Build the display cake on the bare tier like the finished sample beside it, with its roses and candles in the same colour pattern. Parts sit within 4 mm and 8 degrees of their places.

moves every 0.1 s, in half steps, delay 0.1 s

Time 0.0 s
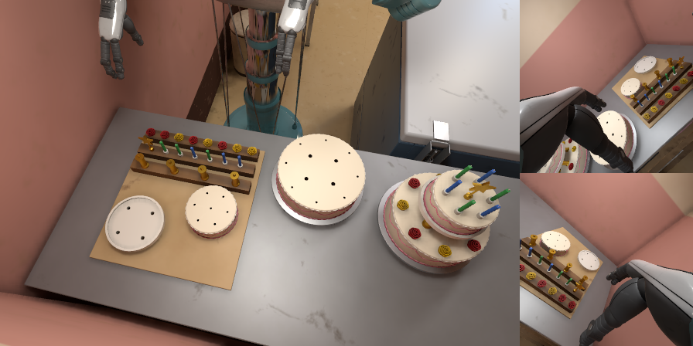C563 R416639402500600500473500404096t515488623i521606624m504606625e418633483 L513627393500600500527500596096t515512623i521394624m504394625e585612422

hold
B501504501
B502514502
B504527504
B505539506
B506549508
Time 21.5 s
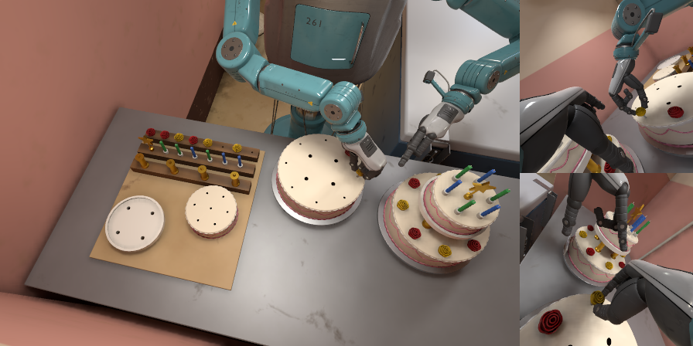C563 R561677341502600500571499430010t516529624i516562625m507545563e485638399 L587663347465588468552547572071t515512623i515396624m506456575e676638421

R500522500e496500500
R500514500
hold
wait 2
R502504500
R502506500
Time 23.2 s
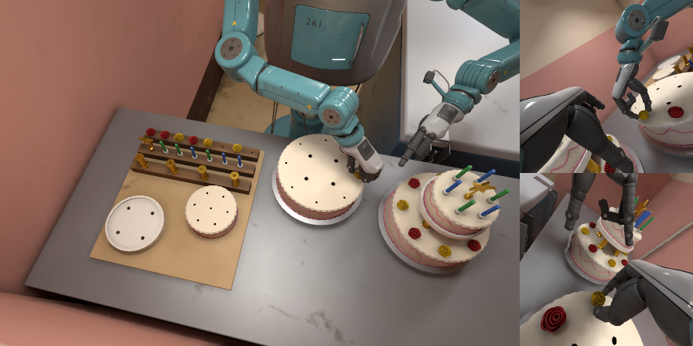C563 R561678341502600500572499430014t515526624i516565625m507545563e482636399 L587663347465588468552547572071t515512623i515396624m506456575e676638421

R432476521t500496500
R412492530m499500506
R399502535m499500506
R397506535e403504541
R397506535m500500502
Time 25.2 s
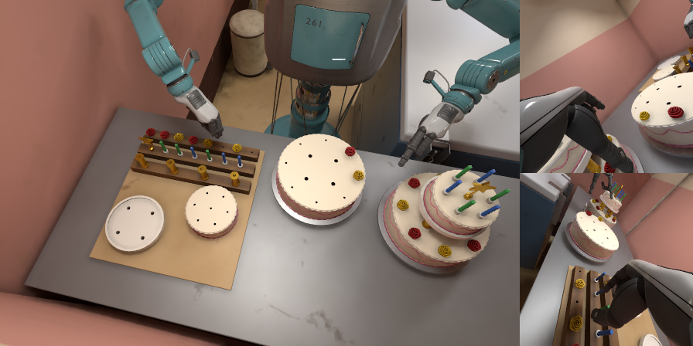C563 R458677376501600500571499430023t515521624i516573625m506543574e417628461 L586663347465588468552547572071t515512623i515396624m506456575e676638421

R440504522
R463502513502500502500
R482500505
hold
hold
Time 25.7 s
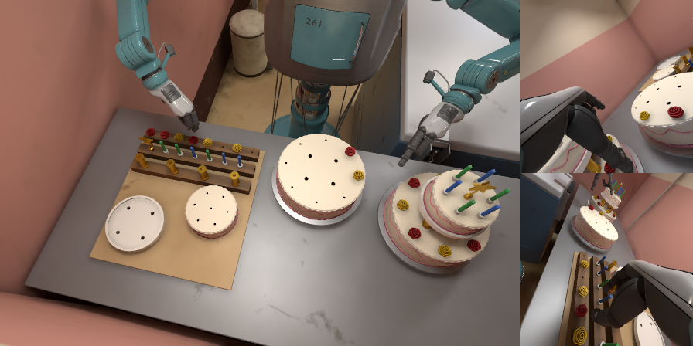C563 R446678380500600500571500430023t515521624i516573625m506543574e416626465 L587663347465588468552547572071t515512623i515396624m506456575e676638421

hold
hold
R502512500
R500526500
R500550502
R500568502498498500500
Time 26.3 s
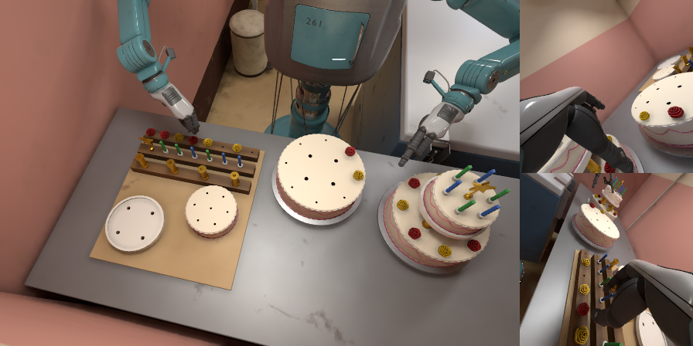C563 R446683380500600500571500430023t515521624i516573625m506543574e416627465 L587663347465588468552547572071t515512623i515396624m506456575e676638421

R500572502
R500562500t500501500i500498500
R500544500t500507500i500493500
R500528500t500510500i500489500
R500514500t500510500i500489500
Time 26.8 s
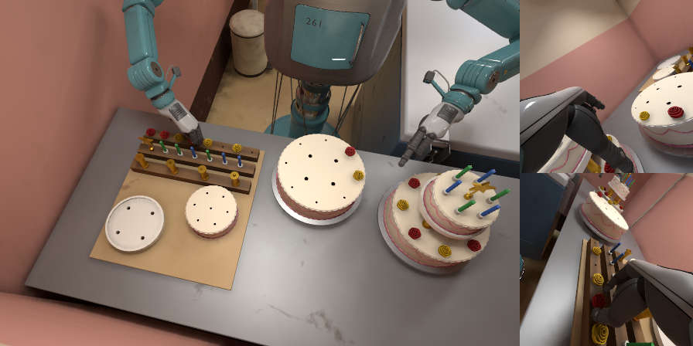C563 R446697380500600499572500431015t515526624i516567625m506543574e418632464 L586663347465588468552547572071t515512623i515396624m506456575e676638421

Rt500509500
Rt500501500i500497499m500500499
Rt501506498i501493497m500500497
Rt501510497i502488496
Rt501511497m500500497
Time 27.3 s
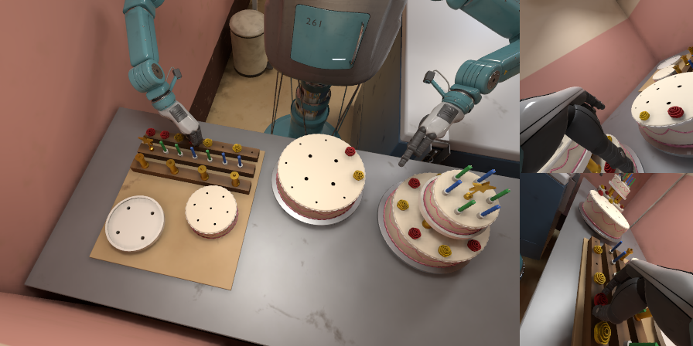C563 R446698380500600499572500431012t515527624i515565625m506544572e418632464 L587663347465588468552547572071t515512623i515396624m506456575e676638421

R500490502t501513497i501488497m500500497
R500474500i501488497m500500497e496482502
R500450500m500500497
R500430500m500500497
R502412500
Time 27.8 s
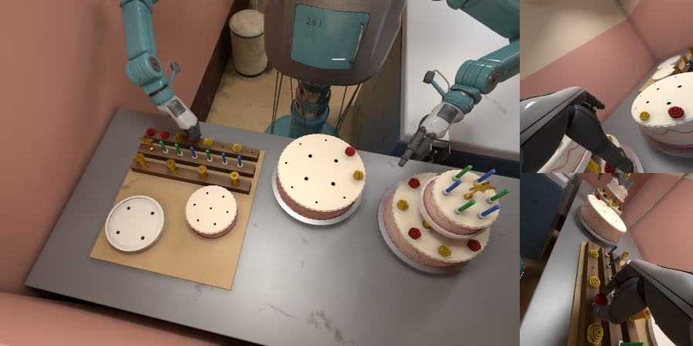C563 R446688380500600499572500431011t515528624i515564625m506544568e417628465 L587663347465588468552547572071t515512623i515396624m506456575e676638421

R506402496m500500497
R523408488
R546424475m500500497
R571452463
R585478454
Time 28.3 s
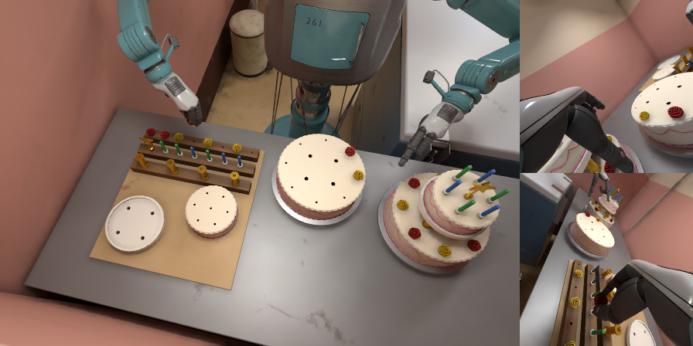C563 R455667376500600499572500431011t515528624i515564625m506544564e417626459 L587663347465588468552547572071t515512623i515396624m506456575e676638421

R596492451m500501499
R598498451e528516418
R598500451e532512420
R596500449
R596500451
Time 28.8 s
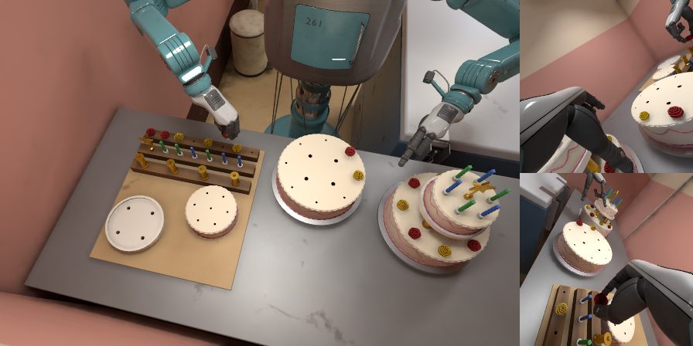C563 R478666364500600500572500431012t515528624i515564625m506545563e423629442 L586663347465588468552546572071t515512623i515396624m506456575e676638421

R598500451
R598500451500502500500
R596500451
R596502451
R596500449e573494433
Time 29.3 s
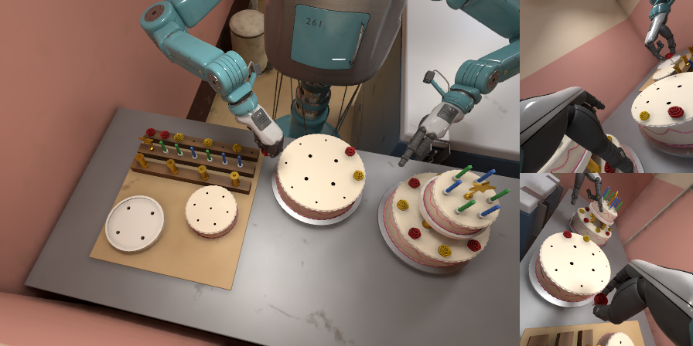C563 R507666349500600500571501430012t515528624i515564625m506545563e442633417 L587663347465588468552546572071t515512623i515396624m506456575e676638421

R598500451
R598498451
R598500451
R596500451
R596500451
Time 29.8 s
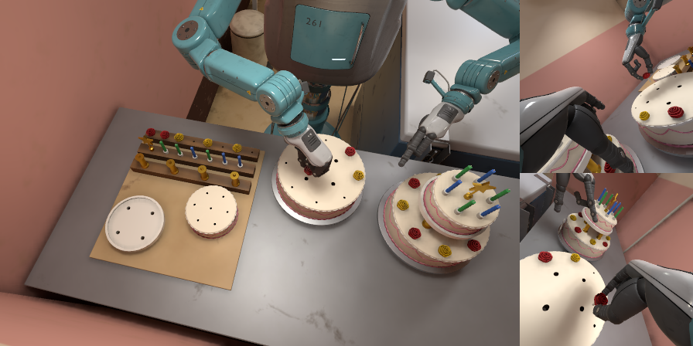C563 R533666336500600501571501430012t515528624i515564625m506545563e465630402 L586663347465588468552546572071t515512623i515396624m506456575e676638421

R592502452
R577510459
R558518470e569484489
R531524482e536484495
R511526493e512492497
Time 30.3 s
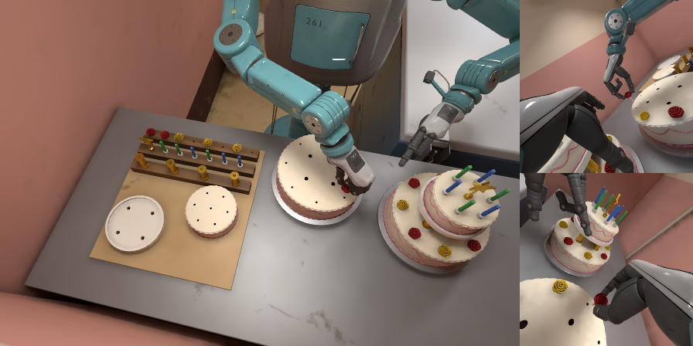C563 R551670327499600500571501430012t515528624i515564625m506545563e486626397 L587663347465588468552547572071t515512623i515396624m506456575e676638421

R502518498
hold
hold
hold
R500506500
R500512502e496498500
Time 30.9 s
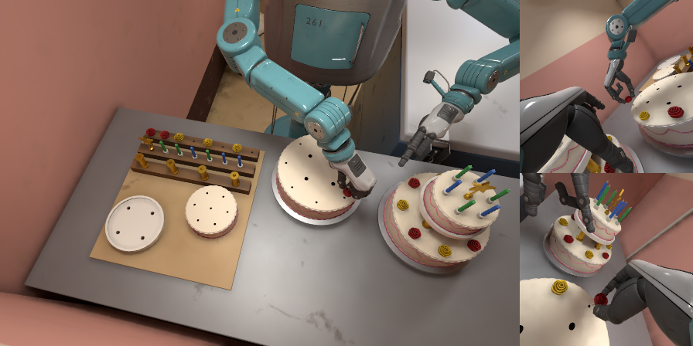C563 R551672326500600500571500430012t515528624i515564625m506545563e486627397 L586663347465588468552547572071t515512623i515396624m506456575e676638421

R500518502e496496500
R498518500e498498500
R498522500e500506500
R500526500
R500526500
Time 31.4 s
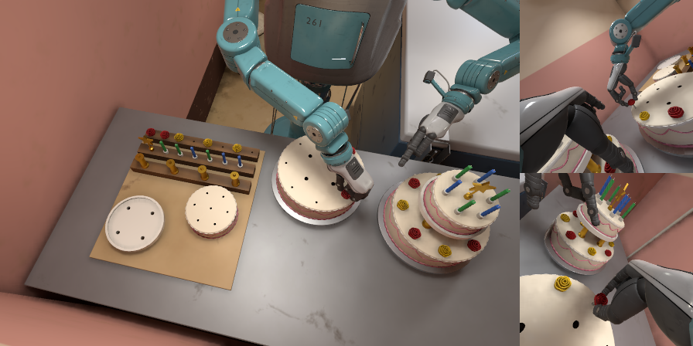C563 R551677327500600500571500430012t515528624i515564625m506545563e486627397 L587663347465588468552547572071t515512623i515396624m506456575e676638421

R500522500
hold
hold
R500502500
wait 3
Rt500507499i501494499
Rt501500500i500500501
Rt500499500i500501500
R500500500t500498500i500501500
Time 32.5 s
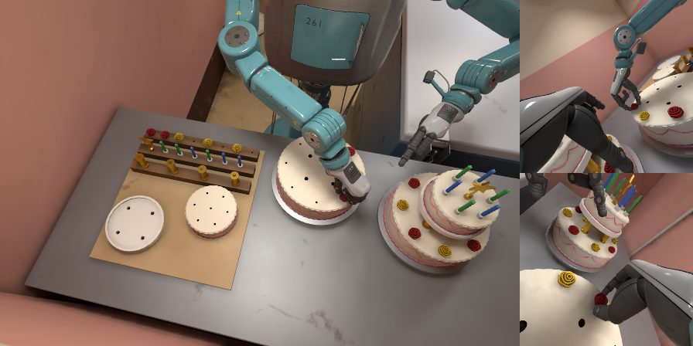C563 R551681327500600500571500430014t515527624i515566626m506545563e486629397 L586663347465588468552547572071t515512623i515396624m506456575e676638421

R500490500t500498500i500502499
R496476502t500497500i500503500
R483464511t500494500i500507500m500499504
R466462524t500495500m500498507
R441476538i500504500m500499509
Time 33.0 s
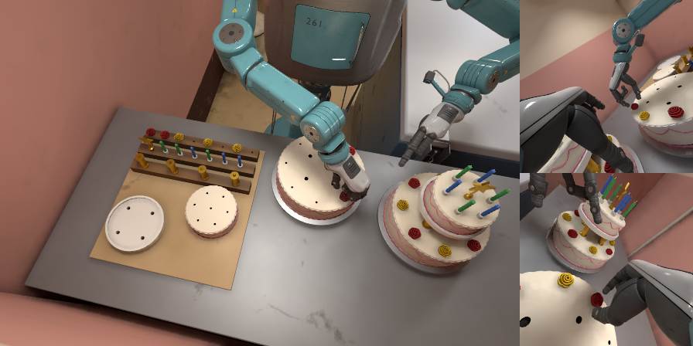C563 R548674329500600500571500430022t514521624i515572626m506543566e480626397 L587663347465588468552547572071t515512623i515396624m506456575e676638421

R422494549e398498523
R414506556t501500500m500501504
R412506558
R410508560m500500502
R410506560
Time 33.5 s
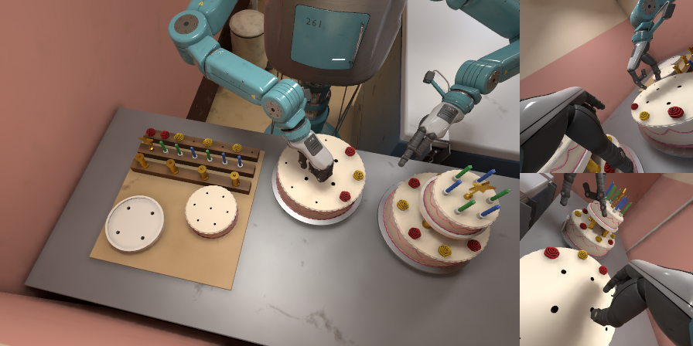C563 R525674343500600499571499430023t515520624i515574626m506543573e453627407 L587663347465588468552547572071t515512623i515396624m506456575e676638421

R410508558m500500501
R410508558e421496565
R412506558e427490569
R412506558
R412508558502498500500
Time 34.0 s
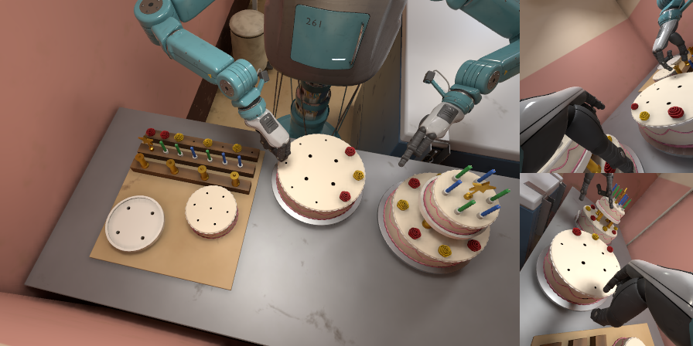C563 R502676359500600499571499430023t515520624i515574626m506543574e432627425 L587663347465588468552547572071t515512623i515396624m506456575e676638421

R412508558
R418506552
R428506547
R450504532
R469502520
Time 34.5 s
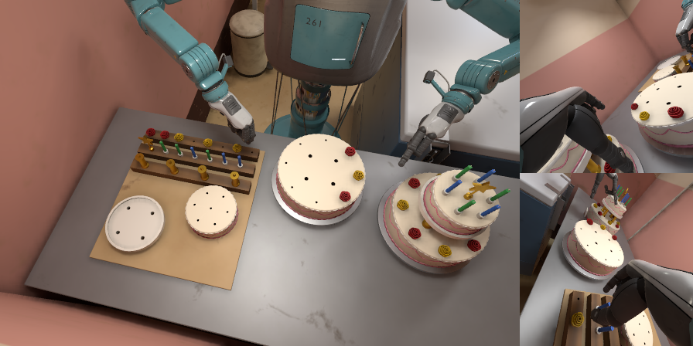C563 R482678372500600500572500430023t515520624i515574626m506543574e421626445 L586663347465588468552547572071t515512623i515396624m506456575e676638421

R485500509
hold
hold
hold
hold
R500512500
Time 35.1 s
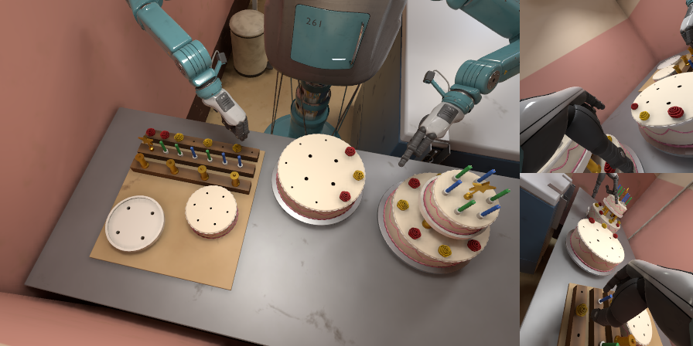C563 R480678373500600500572500430023t515520624i515574626m506543574e420625447 L587663347465588468552547572071t515512623i515396624m506456575e676638421

R500526498
R498550498500502500500
R498568498
R498572500e506520494
R498564500t500503500i500496500
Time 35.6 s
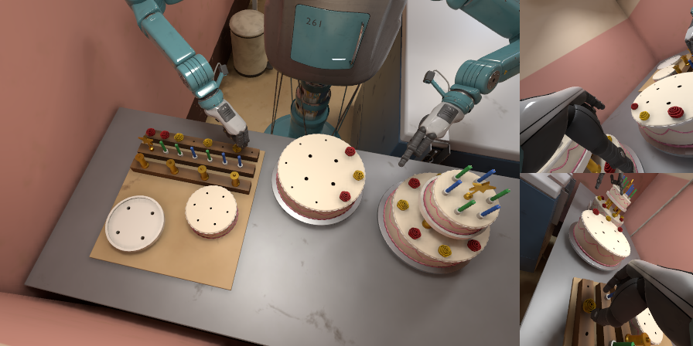C563 R480691373500600500571500430023t515520624i515574626m506543574e421630446 L586663347465588468552547572071t515512623i515396624m506456575e676638421

R500546500t500509500i500491500
R500528500t500512500i501487500
R500512500t500512500i501488500
Rt500500499i500497499
Rt501505498i501494498m500500499
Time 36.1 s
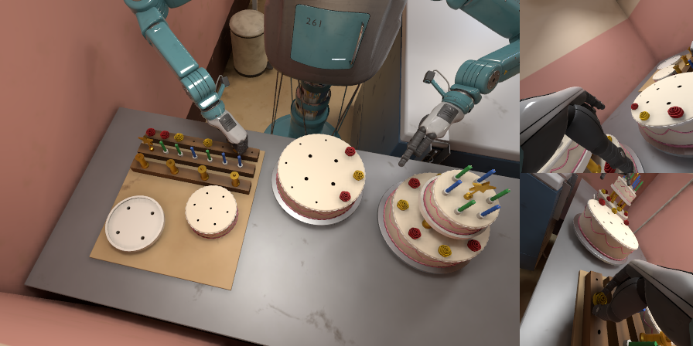C563 R480698373500600500571500430012t515528625i515565627m506543574e422632445 L587663347465588468552547572071t515512623i515396624m506456575e676638421

Rt501510496i501490496m500500497
Rt502514496i502487496
R500500500t501513497m500500497
R500488500t501513497i502487496m500500497
R500474500m500500497
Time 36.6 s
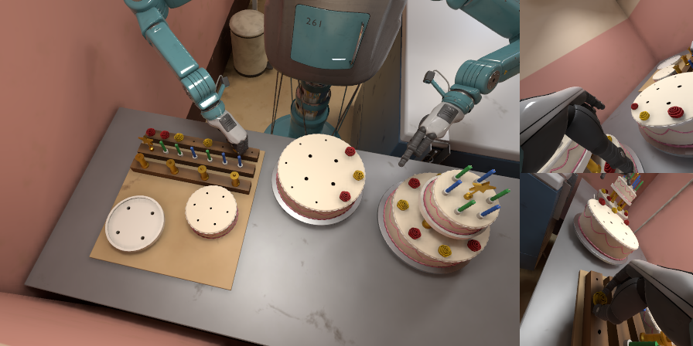C563 R480697373500600500571500430011t515529624i515564625m506544570e422632445 L586663347465588468552547572071t515512623i515396624m506456575e676638421

R500450500m500500497
R500430500
R502410498m500500497
R506400494
R521408481m500500497
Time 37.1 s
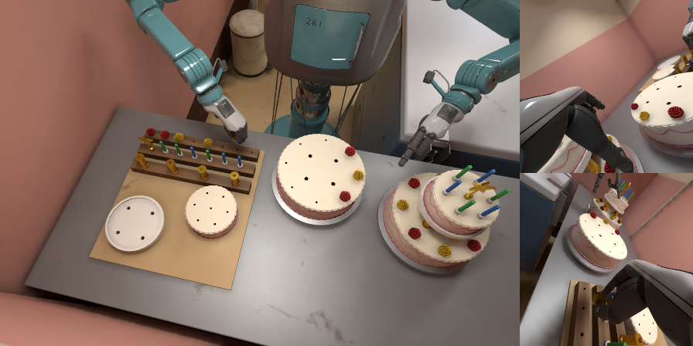C563 R480678372500600500571500430011t515528624i515564625m507544566e420625446 L586663347465588468552547572071t515512623i515396624m506456575e676638421

R539426463e518474447
R560454444m500501498
R575478431
R581494428
R580498425
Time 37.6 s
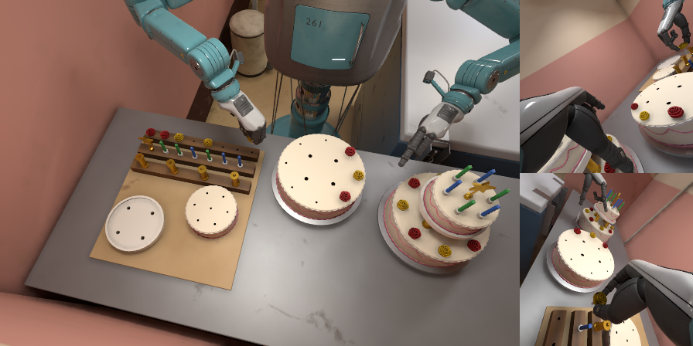C563 R496666358500600500571501430011t515528624i515564625m507545564e430623426 L587663347465588468552546572071t515512623i515396624m506456575e676638421

R580500425
R582500426e578496425
R582502426e583494432
R582500424e591496436
R580502425e598498443
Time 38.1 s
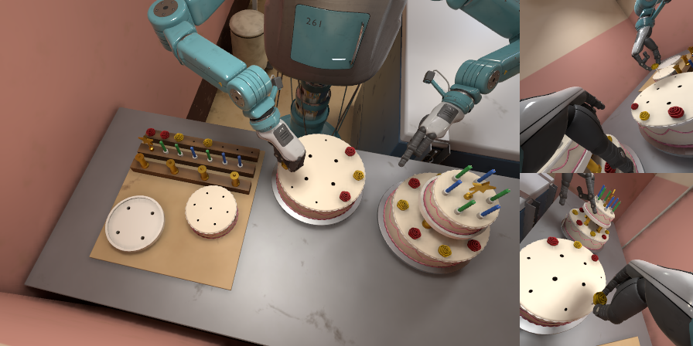C563 R518666338500600501571501430011t515528624i515564625m507545564e452622407 L587663347465588468552546572071t515512623i515396624m506456575e676638421

R577502427e602498451
R565510438e593500465
R549520453
R528526472
R511528489
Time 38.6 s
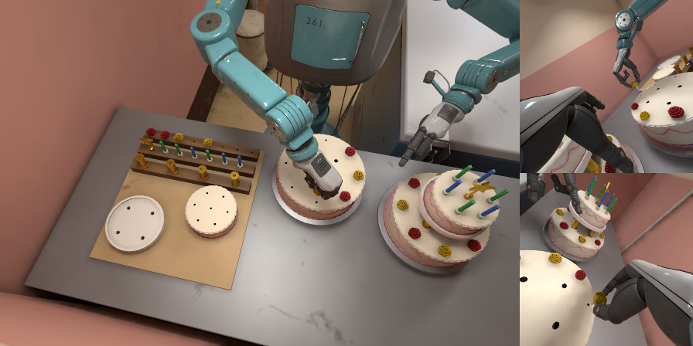C563 R533670324500600501571501430011t515528624i515564625m507545564e474623398 L587663347465588468552547572071t515512623i515396624m506456575e676638421

R500518496
hold
hold
hold
R496506500
R496512498
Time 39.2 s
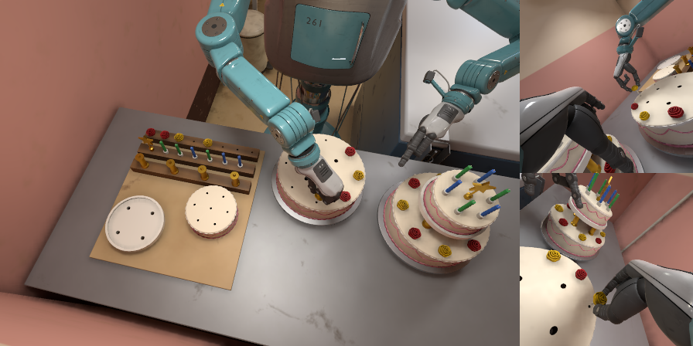C563 R533672323500600500571500430011t515528624i515564625m507545564e474624398 L587663347465588468552547572071t515512623i515396624m506456575e676638421

R496518498
R500520500
R500524500
R500526500
R500526500
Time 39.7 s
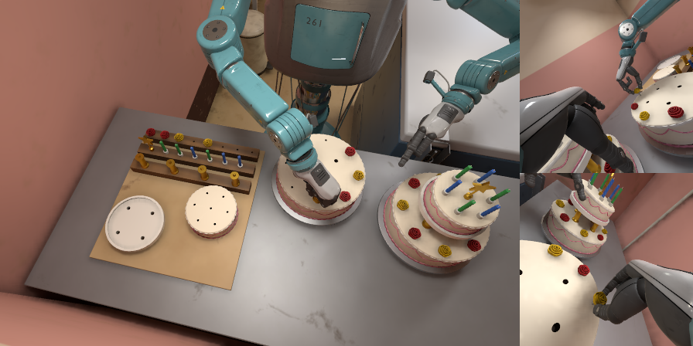C563 R533677323500600500571500430011t515528624i515564625m507545564e475627398 L587663347465588468552547572071t515512623i515396624m506456575e676638421

R500522500
R500514500
hold
hold
Rt501507498i501494498
